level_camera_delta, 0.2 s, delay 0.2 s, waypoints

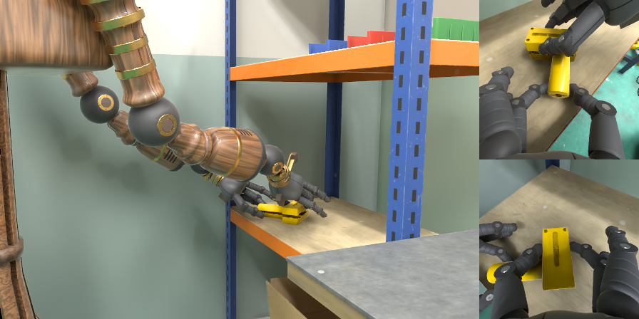R 165 299 1257, 40 63 67, 87 -5 -48, 39, tips 0 -34 144, 23 79 145, 0 23 146, -23 77 145. L 64 325 1280, 76 57 -32, -43 7 -90, 24, tips 0 22 145, 23 -77 145, 0 -20 146, -23 -86 141. Camera 873, 0 14 99, 100 0 0

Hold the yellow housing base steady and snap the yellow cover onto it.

R502508500500499500486t500527491i500500500m500461480r500500500 L500502498498499501485t500489496i500500500m500518493r500505503
